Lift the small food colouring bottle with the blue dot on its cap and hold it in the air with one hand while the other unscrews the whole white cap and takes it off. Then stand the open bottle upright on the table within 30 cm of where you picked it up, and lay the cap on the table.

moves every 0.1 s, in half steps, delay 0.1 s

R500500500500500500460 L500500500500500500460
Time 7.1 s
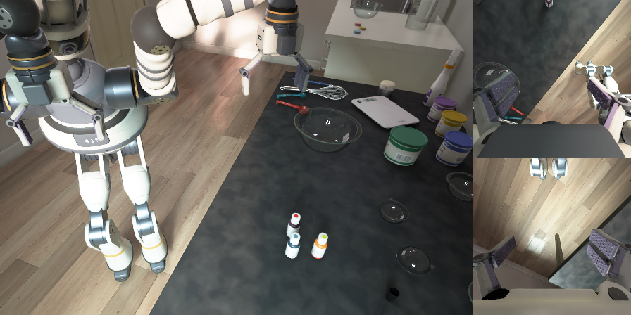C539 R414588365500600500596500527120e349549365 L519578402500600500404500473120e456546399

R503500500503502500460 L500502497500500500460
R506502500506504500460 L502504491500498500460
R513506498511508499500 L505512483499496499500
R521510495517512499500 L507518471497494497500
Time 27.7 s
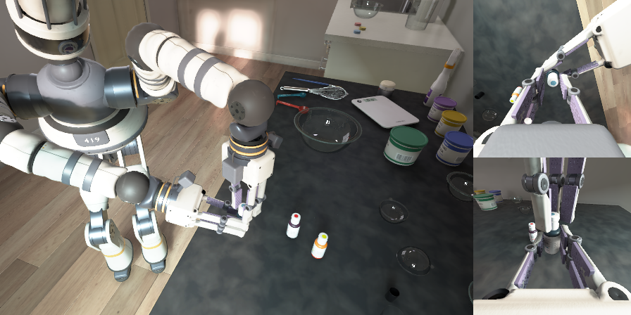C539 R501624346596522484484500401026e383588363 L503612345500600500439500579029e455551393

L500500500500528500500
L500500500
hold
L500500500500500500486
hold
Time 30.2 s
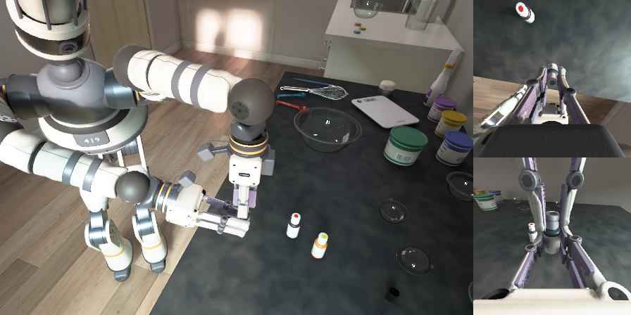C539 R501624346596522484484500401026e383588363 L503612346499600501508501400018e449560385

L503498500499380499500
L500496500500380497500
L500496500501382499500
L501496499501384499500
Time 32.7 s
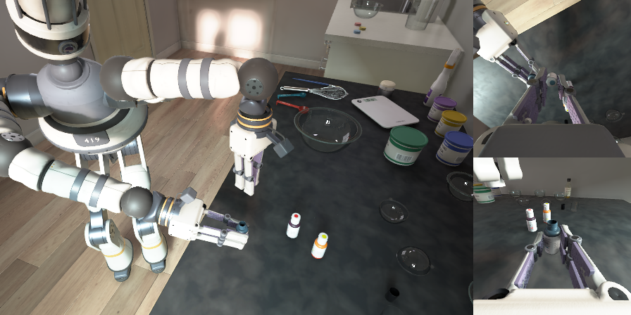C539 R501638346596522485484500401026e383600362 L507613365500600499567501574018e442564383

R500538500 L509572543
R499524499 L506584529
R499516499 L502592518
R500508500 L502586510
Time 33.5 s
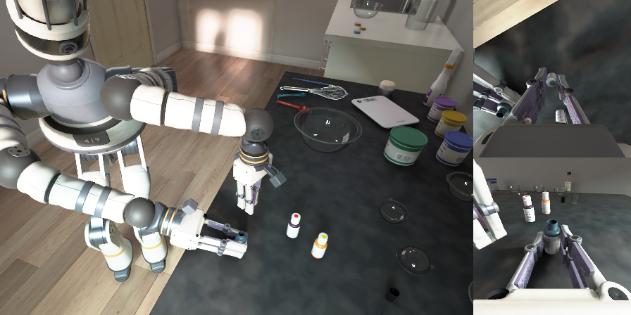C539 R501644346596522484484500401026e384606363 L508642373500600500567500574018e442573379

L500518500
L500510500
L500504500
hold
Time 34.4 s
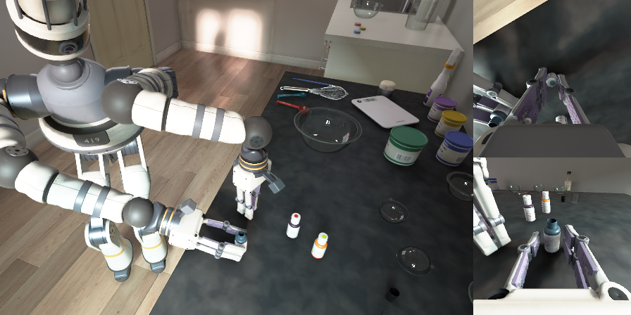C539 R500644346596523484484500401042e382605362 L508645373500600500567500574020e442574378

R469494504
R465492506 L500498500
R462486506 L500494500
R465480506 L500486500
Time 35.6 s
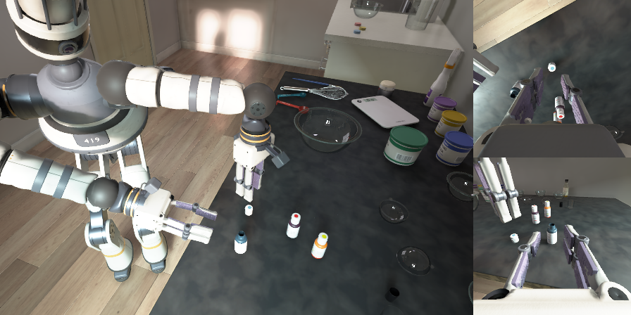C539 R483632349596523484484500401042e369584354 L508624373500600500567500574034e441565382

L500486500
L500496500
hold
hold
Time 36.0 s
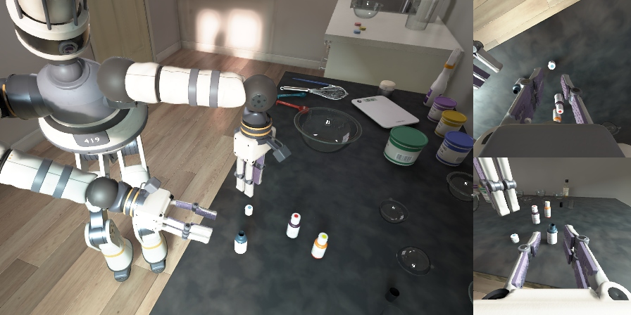C539 R483632349596523484484500401042e369584354 L508622373500600500567500574034e441565382

hold
hold
hold
hold
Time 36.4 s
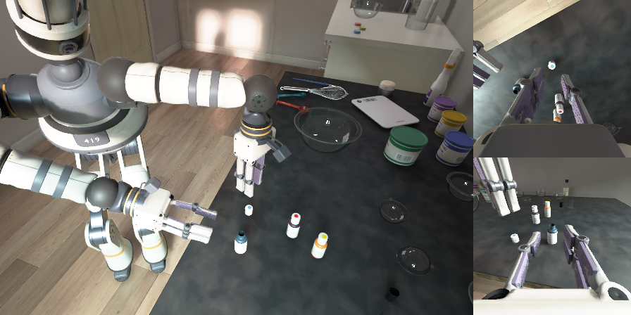C539 R483632349596523484484500401042e369584354 L508623373500600500567500574034e441565382

hold
hold
hold
hold
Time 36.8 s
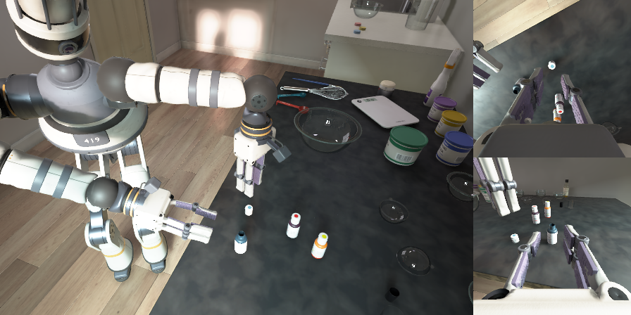C539 R483632349596523484484500401042e369584354 L508623373500600500567500574034e441565382

done
